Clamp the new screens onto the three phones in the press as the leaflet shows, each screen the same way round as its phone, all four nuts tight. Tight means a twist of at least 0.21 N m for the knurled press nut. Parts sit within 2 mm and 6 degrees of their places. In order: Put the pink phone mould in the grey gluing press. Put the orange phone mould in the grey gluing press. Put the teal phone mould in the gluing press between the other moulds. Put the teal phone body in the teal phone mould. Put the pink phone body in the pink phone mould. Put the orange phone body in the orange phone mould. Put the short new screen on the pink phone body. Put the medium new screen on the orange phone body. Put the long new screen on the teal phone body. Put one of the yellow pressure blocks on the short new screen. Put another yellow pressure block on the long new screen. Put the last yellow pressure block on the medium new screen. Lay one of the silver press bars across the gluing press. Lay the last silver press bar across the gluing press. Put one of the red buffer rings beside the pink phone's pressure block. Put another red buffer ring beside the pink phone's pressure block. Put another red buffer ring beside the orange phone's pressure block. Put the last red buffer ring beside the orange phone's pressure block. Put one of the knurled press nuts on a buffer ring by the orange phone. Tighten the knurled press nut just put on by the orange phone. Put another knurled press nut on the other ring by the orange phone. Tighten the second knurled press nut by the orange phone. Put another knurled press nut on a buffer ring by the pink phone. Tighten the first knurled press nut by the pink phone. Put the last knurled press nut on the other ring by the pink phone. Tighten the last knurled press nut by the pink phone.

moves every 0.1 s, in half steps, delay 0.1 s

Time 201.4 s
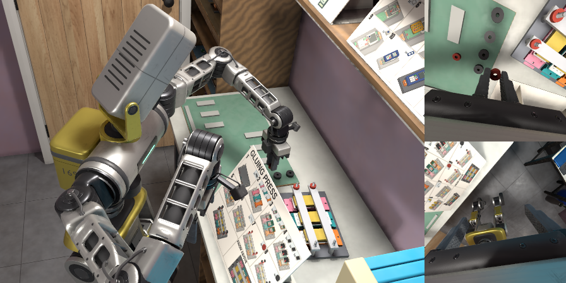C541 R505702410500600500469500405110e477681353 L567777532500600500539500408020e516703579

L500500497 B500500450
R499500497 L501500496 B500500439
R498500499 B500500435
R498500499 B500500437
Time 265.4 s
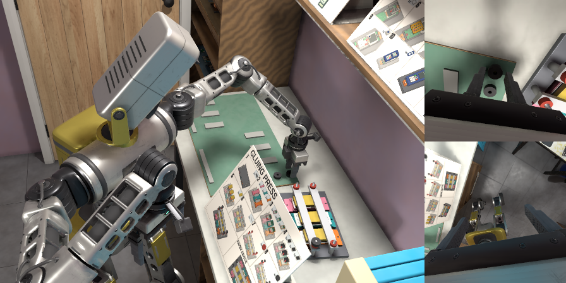C541 R483702394500600500441500420110e439681348 L589798547500600500525500403037e531703567

L500518500
L500510500
hold
hold
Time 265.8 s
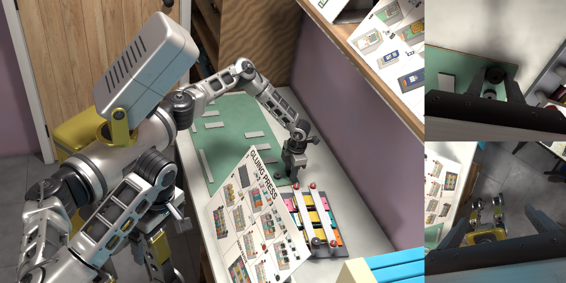C541 R483702394500600500441501420110e439681348 L589802547500600500525500403037e534704565

L500500500500500500481
hold
hold
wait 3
L500480500
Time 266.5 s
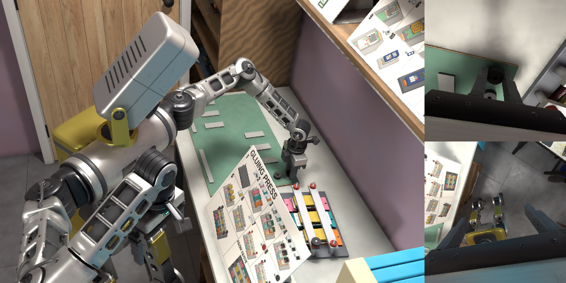C541 R483702394500600500441501420110e439681348 L589802547500600500525500403029e534704565

L501456498
L503432492
L505420478
L514424446
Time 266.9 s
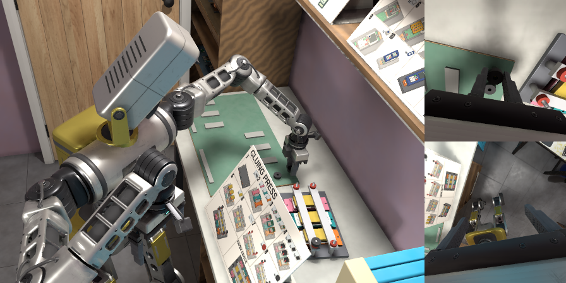C541 R483702394500600500441500420110e439681348 L589793546500600500525500403029e530703568

L523436411
L529456387
L530474379e564490446
L530488377e571490433
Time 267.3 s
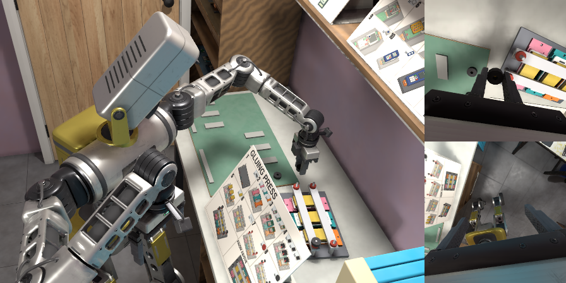C541 R483702394500600500441500420110e439681348 L593780529500600500525500403029e534702564

L533494376e568490423
L533498376
L531498375
L530502377
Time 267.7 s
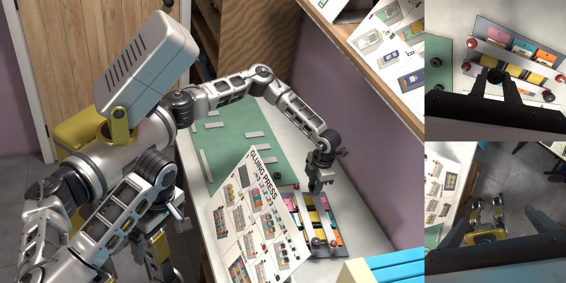C541 R483702394500600500440500420110e438680348 L600778503500600500525500403029e549700548

L532504380
L528506389
L525508401
L521510418
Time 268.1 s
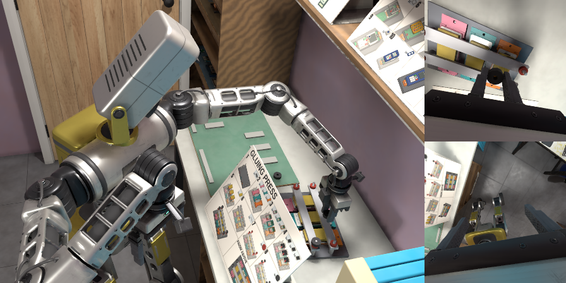C541 R483703394500600500440500420110e438680348 L607779477499600500525500403029e559702526

L517516436
L511522460
L504524480
L502516494
